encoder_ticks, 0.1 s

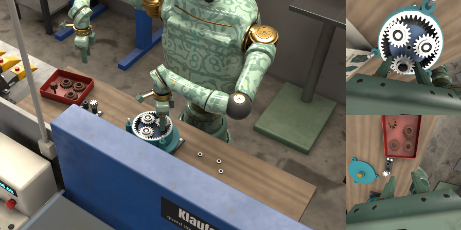R joints 72 89 -59 126 -126 118 60, 333 -400 222, 0 1 -100, -88 -47 -1, 42. L joints 84 16 -86 106 115 -120 -102, 405 25 141, 8 6 -99, -78 -61 -10, 58. Torso joints 375. Base. Camera 1424 693 1404, -60 -37 -71, -54 84 3
2867,3058,1375,3486,619,3394,2731,42,3002,2230,1066,3253,3361,688,882,58,375,0,0,2048

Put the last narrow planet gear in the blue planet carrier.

2867,3058,1375,3486,619,3394,2731,42,2983,2238,1088,3242,3373,686,798,48,375,0,0,2048
